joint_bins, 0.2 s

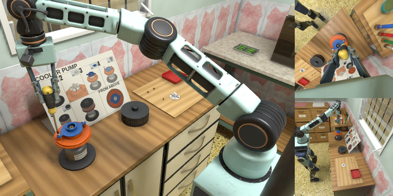R joints -5 63 82 48 114 -102 -102, 577 316 1188, 1 -1 -100, 41 91 0, 31. Torso joints 446. Base. Camera -81 547 1637, 56 -59 -59, -71 -70 3

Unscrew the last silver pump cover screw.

129 125 122 131 136 132 209 41 128 128 128 128
